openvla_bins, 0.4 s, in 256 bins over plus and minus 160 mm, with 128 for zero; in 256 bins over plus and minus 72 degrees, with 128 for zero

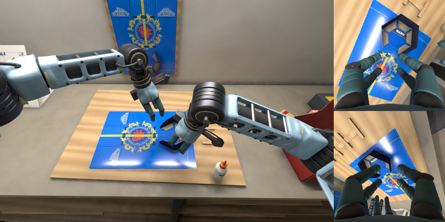R 50 90 503, -15 48 86, -56 68 -47, 35, tips 19 -26 131, 19 25 131, -19 25 131, -19 -26 131. L -48 3 580, 21 68 70, 46 57 -69, 35, tips 19 26 131, 19 -25 131, -19 -25 131, -19 25 131. Base. Head 0 47. Camera 579, 0 -68 -73

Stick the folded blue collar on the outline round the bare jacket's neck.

139 132 118 128 128 128 91 128 127 128 128 129 128 128 129 128 128 127 128 118 132 119 128 128 128 91 128 129 128 128 127 128 128 127 128 128 129 128 128 128 128 128 128
